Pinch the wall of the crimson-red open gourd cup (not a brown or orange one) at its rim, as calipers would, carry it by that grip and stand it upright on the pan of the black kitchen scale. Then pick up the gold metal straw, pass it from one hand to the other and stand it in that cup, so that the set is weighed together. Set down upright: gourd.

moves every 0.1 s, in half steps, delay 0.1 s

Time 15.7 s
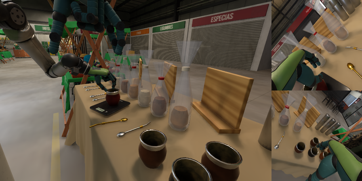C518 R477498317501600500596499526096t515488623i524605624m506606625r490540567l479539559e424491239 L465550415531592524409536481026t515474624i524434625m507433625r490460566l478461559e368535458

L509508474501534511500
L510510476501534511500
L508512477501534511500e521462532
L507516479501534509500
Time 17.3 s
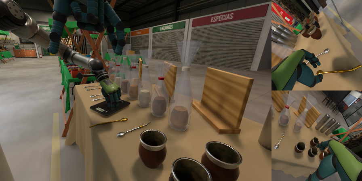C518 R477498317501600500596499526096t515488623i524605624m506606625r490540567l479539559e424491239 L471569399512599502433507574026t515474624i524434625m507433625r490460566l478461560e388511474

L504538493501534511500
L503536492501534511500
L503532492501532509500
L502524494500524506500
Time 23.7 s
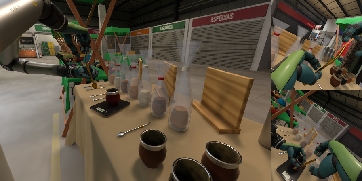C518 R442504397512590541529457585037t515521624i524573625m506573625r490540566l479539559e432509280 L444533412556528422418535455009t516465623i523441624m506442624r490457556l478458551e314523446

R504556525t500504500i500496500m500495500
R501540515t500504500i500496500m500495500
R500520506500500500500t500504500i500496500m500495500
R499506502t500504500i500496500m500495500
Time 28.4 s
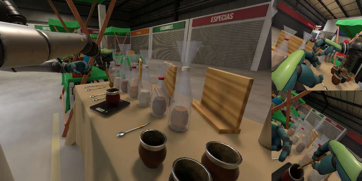C518 R459525428513586549526449582006t515535624i523553625m506557625r490543556l478542551e436499299 L429529423556528422418536455031t515476624i524430626m506430625r490460566l478461559e301520430

R504580520
R505572516
R504560512
R502546507
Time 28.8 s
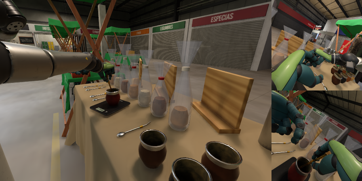C518 R460542432513586548526450583006t515535624i523553625m506557625r490543556l478542551e433506305 L429529423556528422418536455031t515476624i524430626m506430625r490460566l478461559e301520431

R499530502
R500516500
Rt501513496i499494498
Rt501515495m500491496
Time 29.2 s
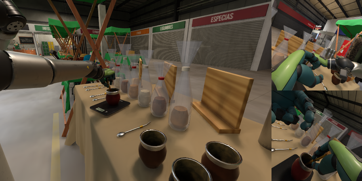C518 R460549433514586549526449582006t515535624i523553625m506557625r490543556l478542551e431509307 L429529423556528422418536455031t515476624i524430626m506430625r490460566l478461559e301520431

Rt501517494i498493497m500490495
Rt501514495i498494497m500492496
R501502498t500505499i499498499m500497499
Rt500499500i500501500m500501500
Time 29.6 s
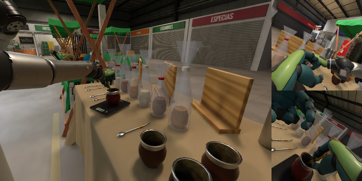C518 R460549433514586549525449582005t515535624i523553625m506557625r490543556l478542551e431509307 L429529423556528422418536455031t515476624i524430626m506430625r490460566l478461559e301520431

R501500498t500499500i500502500
R501498498t500498500i500502500m500502500
R499492496t500498500i500502500m500502500
R498482493t500495500i500507500m500506500r500499501l500499501
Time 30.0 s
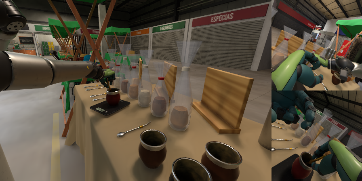C518 R460549433514586549526450582010t514532624i523555625m506559625r490543556l478542551e431509307 L429529423556528422418536455031t515476624i524430626m506430625r490460566l478461559e301520430

R498466487t501490500i500515500m500511500r500497503
R499450478t501490500i500515500m500511500r500498506l501498505
R497436472t500494500r500499504l501499503
R495426466t500498500r500500503l501499506
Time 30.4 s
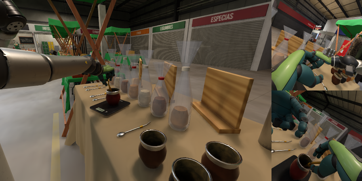C518 R460542430514586549526450582030t515523625i523568625m506569625r490540559l478541553e432507303 L429529423556528422418535455031t515476624i524430626m506430625r490460566l478461559e301520430

R484426461r500500502e518472453
R474432457l500499504e514476452
R474448466r500500502l500500502
R482466477r500500502
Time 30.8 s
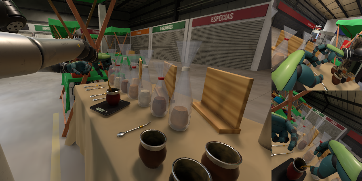C518 R456527421514586549526449582036t515521625i523572625m506572625r490540563l478539558e436502293 L429529423556528422418536455031t515476624i524430626m506430625r490460566l478461559e301520431

R491484489r500500502l501500501
Rr500500502
hold
hold
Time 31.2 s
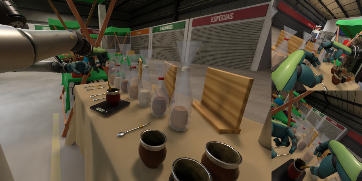C518 R454522418514586549526450582036t515521625i523572625m506572625r490540565l479539560e437501289 L429529423556528422418536455031t515476624i524430626m506430625r490460566l478461559e301520430

hold
hold
hold
hold
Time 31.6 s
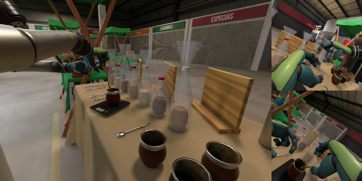C518 R454522418514586549526450583036t515521625i523572625m506572625r490540566l479539560e437501289 L429529423556528422418536455031t515476624i524430626m506430625r490460566l478461559e301520430

hold
hold
hold
hold
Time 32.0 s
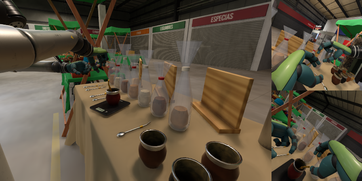C518 R454522418513586549526450583036t515521625i523572625m506572625r490540566l479539560e437501289 L429529423556528422418536455031t515476624i524430626m506430625r490460566l478461559e301520430

done
